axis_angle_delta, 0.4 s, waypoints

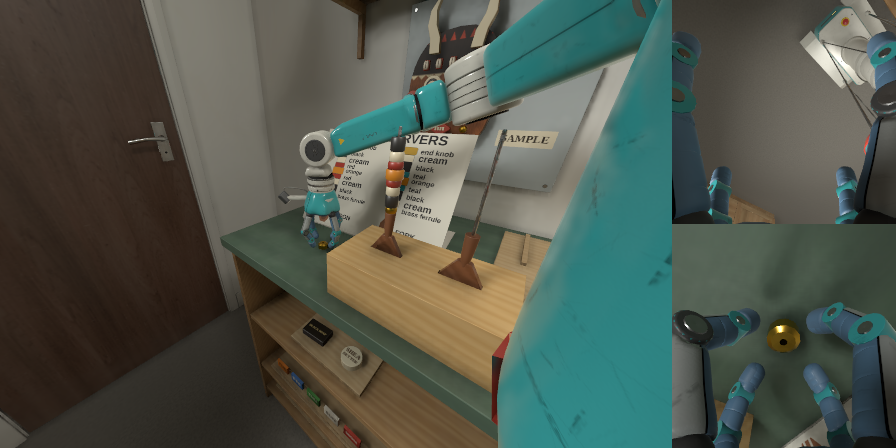R 481 -413 829, -1 0 -100, -13 -99 1, 47, tips 0 -30 123, 29 0 123, 0 30 123, -30 0 123. L 455 161 1274, 0 0 -100, 0 -100 0, 126, tips 0 73 123, 73 0 123, 0 -73 123, -73 0 123. Base. Head -49 26. Camera 137 -69 1104, 59 -68 -44, -75 -66 0

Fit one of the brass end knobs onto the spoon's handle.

right position: 0.0 0.0 -1.7; rotation: 0.02 -0.90 0.43 0.1; gripper: 3.4; thumb: 0.0 0.7 0.0; index: -0.9 0.0 0.0; middle: 0.0 -0.8 0.0; ring: 0.8 0.0 0.0
left position: 0.0 0.0 0.0
base: 0.0 0.0 0.0
